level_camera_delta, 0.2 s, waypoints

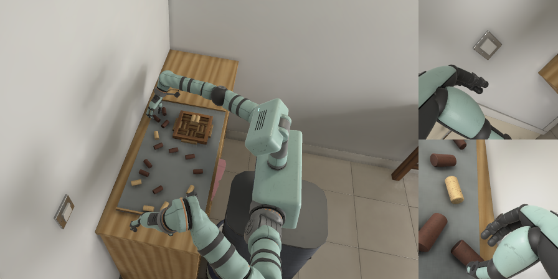R -191 1316 1148, 0 100 0, -69 0 -73, 34, tips 13 16 105, 18 63 105, 3 63 105. L -98 912 366, 0 100 0, 98 0 -18, 81, tips 13 10 103, 18 -89 104, 3 -90 105. Base. Camera 1367, 5 80 60, 100 -7 0

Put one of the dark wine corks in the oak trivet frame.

R501515499500500500491t500505500i500495500m500495500 L500500500500500500500 B500500500
